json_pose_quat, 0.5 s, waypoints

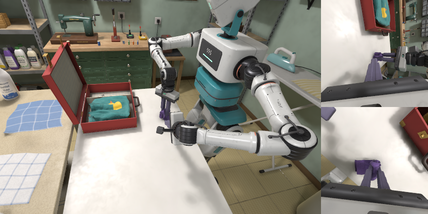R 355 26 29, 0 0 -100, 61 -79 0, 18. L 393 182 109, -2 -82 -58, -2 -58 82, 0. Base. Camera 618 729 681, -24 -74 -63, -96 26 7
{"right": {"position": [0.355, 0.026, 0.029], "rotation": [0.000, 0.947, 0.321, 0.001], "gripper": 0.018}, "left": {"position": [0.393, 0.182, 0.109], "rotation": [0.459, 0.888, -0.011, -0.005], "gripper": 0.000}, "base": [0.000, 0.000, 0.000]}

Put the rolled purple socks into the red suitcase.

{"right": {"position": [0.352, 0.030, 0.051], "gripper": 0.015}, "left": {"gripper": 0.001}}
